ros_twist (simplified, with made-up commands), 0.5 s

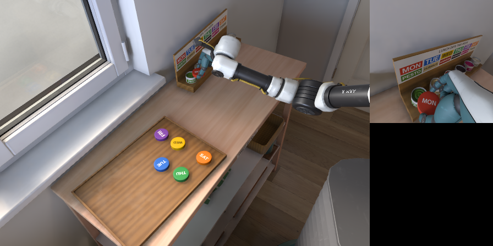R 568 -585 91, 45 7 -89, 17 -99 0, 30, tips 16 16 124, 15 77 125, 6 45 63, -10 43 56, -22 42 51. Base. Camera 403 375 848, 17 -66 -74, -98 -16 -8

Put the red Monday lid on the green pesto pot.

twist: {linear: {x: 0.045, y: -0.023, z: -0.012}, angular: {x: 0.00, y: 0.00, z: 0.00}}
gripper: {position: 0.015}
thumb: {thumb_x: 0.000, thumb_y: 0.000, thumb_z: 0.000}
index: {index_x: 0.000, index_y: 0.000, index_z: 0.000}
middle: {middle_x: 0.000, middle_y: 0.000, middle_z: 0.000}
ring: {ring_x: 0.000, ring_y: 0.000, ring_z: 0.000}
little: {little_x: 0.000, little_y: 0.000, little_z: 0.000}
cmd_vel: {linear: {x: 0.000, y: 0.000}, angular: {z: 0.000}}
